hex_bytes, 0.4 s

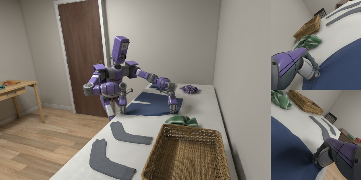R -118 596 1288, 0 100 -2, -1 -2 -100, 0, tips 15 43 123, 21 49 125, 5 48 126, -12 47 122. L 273 597 1252, 0 100 -4, -8 4 100, 0, tips 15 -33 124, 21 -48 125, 5 -47 125, -12 -47 122. Base. Camera 1393, -1 30 95, 100 5 0

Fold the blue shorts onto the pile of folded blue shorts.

8177BE6FA7F27FE7FFFFF8008008008008008008008008008008008007F082571F8627FB844FFF8087EC7FC7F481A7F4800800800800800800800800800
